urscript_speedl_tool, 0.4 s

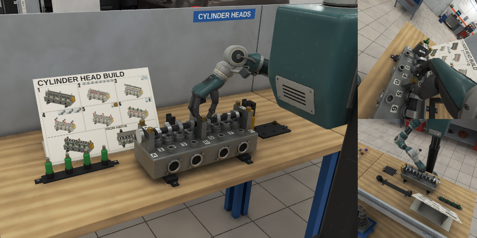R 97 465 1049, -1 100 0, -94 -1 -34, 22, tips 16 29 124, 25 67 125, 6 64 124, -10 42 57, -22 41 51. Base. Camera 640, 1 42 91, 100 -3 0

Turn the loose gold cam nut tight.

speedl(in_tool([-0.001, 0.005, 0.001, 0.02, 0.01, -1.83]), a=5)
rq_move(175)
set_thumb([0.000, 0.000, 0.000])
set_index([-0.002, -0.004, 0.000])
set_middle([0.000, 0.000, 0.000])
set_ring([0.000, -0.001, 0.009])
set_little([0.002, -0.003, 0.012])
set_base([0.000, 0.000, 0.000])
